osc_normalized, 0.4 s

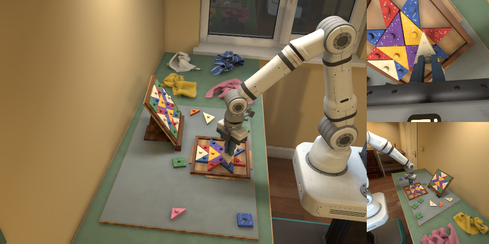R 462 95 89, 0 0 -100, -76 65 0, 11. Base. Camera 522 1093 925, 10 -81 -58, -99 -13 2

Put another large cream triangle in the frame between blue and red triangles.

[-0.298, -0.233, -0.098, -0.002, -0.002, 0.460, 0.86, 0.000, 0.000, 0.000]
